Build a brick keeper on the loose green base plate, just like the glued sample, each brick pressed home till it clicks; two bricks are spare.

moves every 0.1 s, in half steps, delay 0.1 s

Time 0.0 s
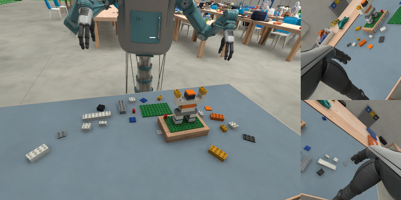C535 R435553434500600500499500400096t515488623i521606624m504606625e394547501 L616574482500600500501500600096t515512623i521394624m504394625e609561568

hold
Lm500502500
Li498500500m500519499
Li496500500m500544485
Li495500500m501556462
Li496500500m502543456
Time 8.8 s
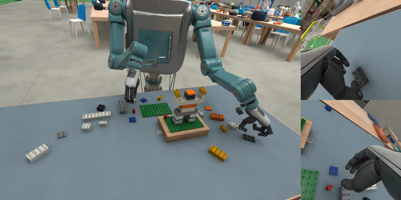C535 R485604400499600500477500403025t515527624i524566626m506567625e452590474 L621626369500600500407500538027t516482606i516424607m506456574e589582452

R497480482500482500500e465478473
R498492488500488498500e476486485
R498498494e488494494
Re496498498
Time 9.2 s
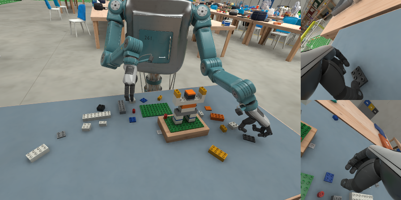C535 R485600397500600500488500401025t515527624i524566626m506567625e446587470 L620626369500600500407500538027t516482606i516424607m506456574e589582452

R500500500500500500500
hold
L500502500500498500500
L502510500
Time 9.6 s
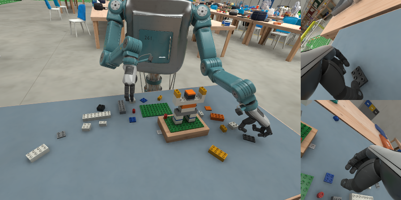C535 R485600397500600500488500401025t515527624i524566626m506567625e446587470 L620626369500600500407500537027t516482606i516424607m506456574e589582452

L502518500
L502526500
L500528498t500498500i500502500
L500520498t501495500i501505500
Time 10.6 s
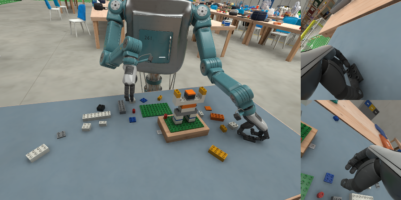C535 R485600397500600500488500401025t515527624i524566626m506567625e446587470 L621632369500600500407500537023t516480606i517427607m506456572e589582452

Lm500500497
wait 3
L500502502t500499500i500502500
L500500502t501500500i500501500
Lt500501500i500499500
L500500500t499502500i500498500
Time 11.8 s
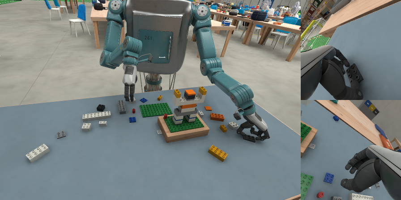C535 R485600397500600500488500401025t515527624i524566626m506567625e446587470 L621631369500600500407500537027t516483606i517424607m506456570e589582452

L500466500i499499500m500500503
L500458500m500500504
L500476500
L500502500500502500500m500500502
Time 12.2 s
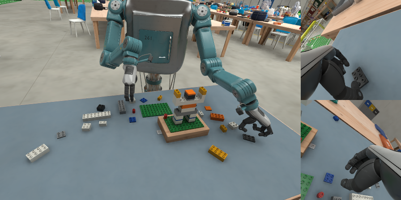C535 R485600397500600500488500401025t515527624i524566626m506567625e446587470 L621624369500600500407500537028t516483607i516423607m506456573e589582452

hold
hold
hold
L500512500
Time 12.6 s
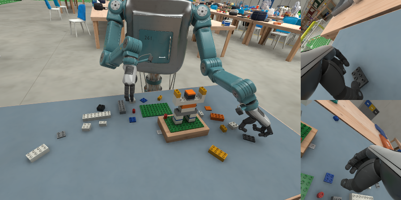C535 R485600397500600500488500401025t515527624i524566626m506567625e446587470 L621625369500600500407500538028t516483607i516423607m506456574e589582452

L502522500500498500500
L500528500
L500528500t500498500i500503500
L500522500t501495500i501505500
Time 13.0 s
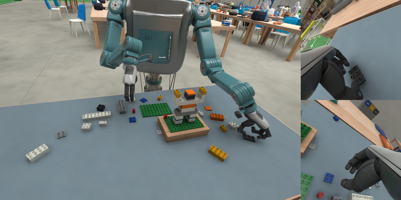C535 R485600397500600500488500401025t515527624i524566626m506567625e446587470 L621631369500600500407500537028t516483607i516424607m506456574e589582452

L500512500
Lt501496500i500505500
Lt500502500i500501500
Lt500499499i500503499m500500499
Lt500498499m500500497
hold
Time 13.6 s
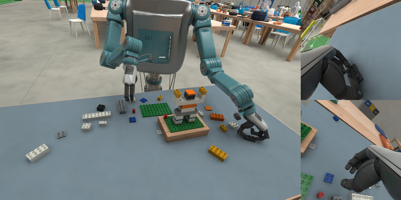C535 R485600397500600500488500401025t515527624i524566626m506567625e446587470 L621632369500600500407500537023t516480606i517428607m506456574e589582452

Lt500497500i501503500m500500497
Lm500500497
hold
hold
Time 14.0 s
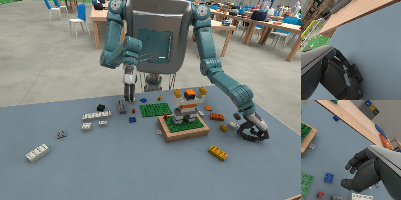C535 R485600397500600500488500401025t515527624i524566626m506567625e446587470 L621632369500600500407500537023t517480606i517428607m506456570e589582452

L500494502
L498480502502502500500
L496460506500508500500t500496499i500504499m500500499
L492444512500512500500t500496499i500504499m500500498
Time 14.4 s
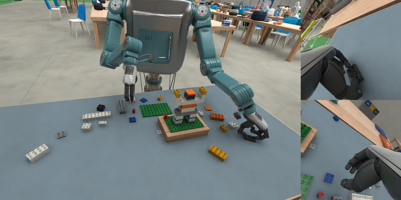C535 R485600397500600500488500401025t515527624i524566626m506567625e446587470 L620629369500600500408500538019t516478606i518430607m506456569e589583453

L477432529500516500500t501497501i500504501m500500506
L471440533500516500500t501497501i500504501
L481470521502510500500t501497501i500504501
Lt500497500i500505500
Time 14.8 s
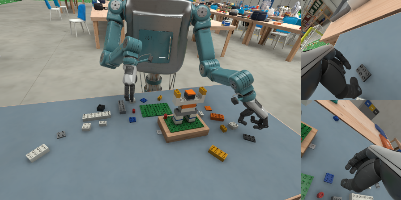C535 R485600397500600500488500401025t515527624i524566626m506567625e446587470 L616616375500600499412500548013t517474607i518435608m506457573e590587458

Lt500497500i500505500
Lt500497500i500505500
Lt500497500i500505500
Lt501496500i501505500
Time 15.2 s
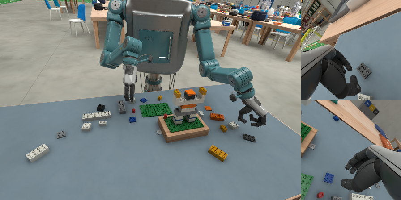C535 R485600397500600500488500401025t515527624i524566626m506567625e446587470 L616616375500600501412500548006t517470607i518441608m506457574e590587458

Li501505500
Lt500496500i500505500
Lt500496500i501505500
hold
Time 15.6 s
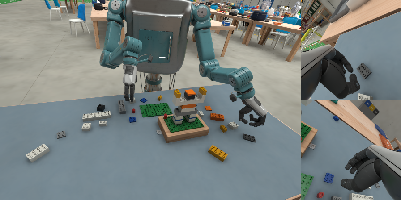C535 R485600397500600500488500401025t515527624i524566626m506567625e446587470 L616616375500600501412500548000t518466607i519446608m506456574e590587458

Lt500496500
Le522496503
Lt500497500e550488506
Lt500495499e564480506
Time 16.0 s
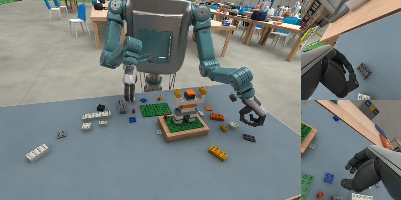C535 R485600397500600500488500401025t515527624i524566626m506567625e446587470 L616616375500600500412500548000t518462607i520449608m506456574e595586458

L500500500t500497499e564474502
Lt500498498i500503498m500500499e560470500
Li500503498m500500497e558466498
Le554462498
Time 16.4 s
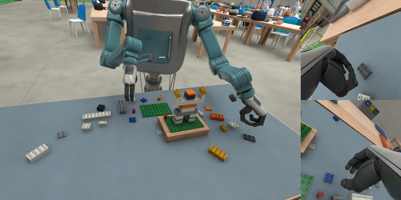C535 R485600397500600500488500401025t515527624i524566626m506567625e446587470 L616616375501600501412500548000t518460607i520449608m506456574e608580458

Lm500500497e550460496
Lm500500497e544458493
Lm500500497e540456493
hold
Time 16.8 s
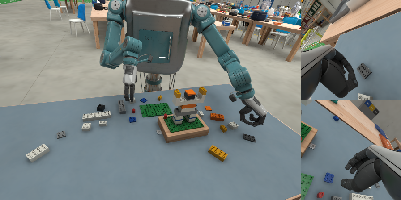C535 R485600397500600500488500401025t515527624i524566626m506567625e446587470 L616616375501600500412500548000t517461606i519449608m506456570e617571457

hold
Lm500500499
L500500500
hold
L502502500i500501499
L506510492500496500500t500505501i499493500m500500502
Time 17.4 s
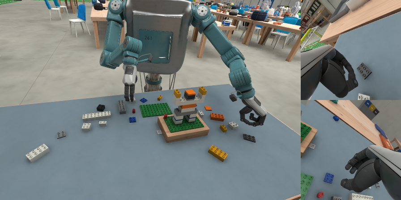C535 R485600397500600500488500401025t515527624i524566626m506567625e446587470 L616616375500600501412500548000t517461606i519449608m506456568e618570457

L515518484500492500500t498514501i498485500
L521528477498486500500t498520500i497476500m500499504
L521536475498484500500t498516500m500500502
L515532482500488500500t499510501i498488500m500500504
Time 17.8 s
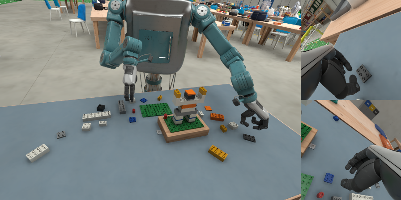C535 R485600397500600500488500401025t515527624i524566626m506567625e446587470 L619621371500600500409500541017t516476607i517431608m506456571e613570453

L508522490500492500500t500504500
hold
Lt500501499
L500500500t501501500
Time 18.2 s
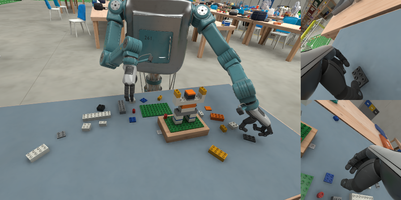C535 R485600397500600500488500401025t515527624i524566626m506567625e446587470 L621625370499600500407499537027t516482607i516424608m506456574e611570451

hold
L500502500
L500512500
L502522500
L500528498e494500498
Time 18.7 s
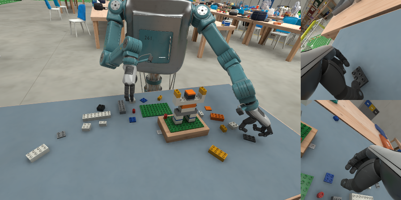C535 R485600397500600500488500401025t515527624i524566626m506567625e446587470 L621627370500600500407500537028t517483607i516424608m506456574e610571451

L500528498t500496500i500503500
L500520500t500494500i500505500
L500510502
Li500505500
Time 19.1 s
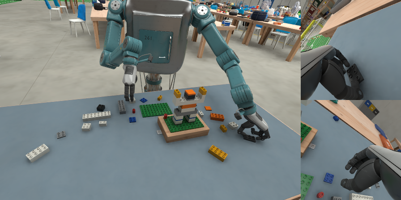C535 R485600397500600500488500401025t515527624i524566626m506567625e446587470 L621631369500600500407500537023t517479607i516427608m506456574e609571451

Lt500501499i501502499
L500504500t500499499i501504499m500500498
Lm500500497
Lt499497499
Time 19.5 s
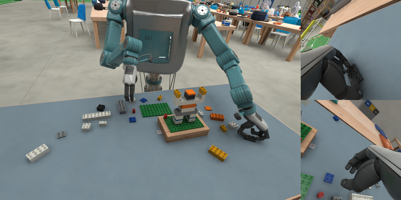C535 R485600397500600500488500401025t515527624i524566626m506567625e446587470 L621632369500600500407500537023t517480607i517428608m506456573e609571451

Lt500497499m500500497
hold
hold
Li500504499m500500498
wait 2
L500500500t500498499i500503499
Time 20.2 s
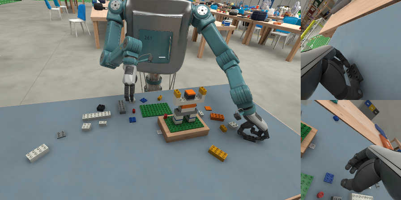C535 R485600397500600500488500401025t515527624i524566626m506567625e446587470 L621632369500600500407500537023t517480607i517427608m506456568e609571451

Lt500499500i500501500
Lt500501500i500499500m500500501
L500500500t500502500i500498500
Lt499503500i500497500
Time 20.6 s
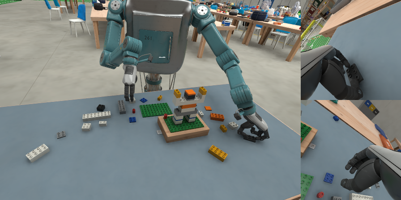C535 R485600397500600500488500401025t515527624i524566626m506567625e446587470 L621632369500600500407500537024t517480606i517427607m506456569e609571451

L500496500t499503500i499496500m500500502
L500490500t500502500m500500503
L502480500t500501500m500500503
L500466500m500500503
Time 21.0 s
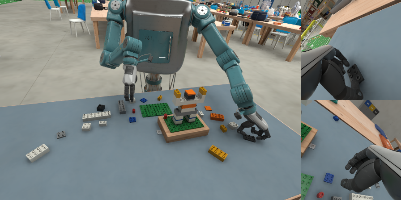C535 R485600397500600500488500401025t515527624i524566626m506567625e446587470 L621629369500600500407500537028t516483607i516423607m506456572e610571451

L500458500
L500476500500502500500i500501500
L500500500m500500501
L500510500
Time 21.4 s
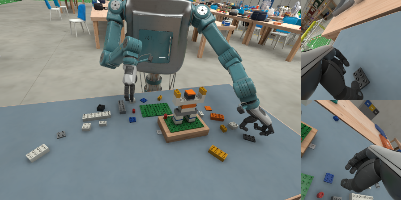C535 R485600397500600500488500401025t515527624i524566626m506567625e446587470 L621624369500600500407500538028t516483607i516424607m506456574e611570451

hold
hold
hold
L498510500
L498522500
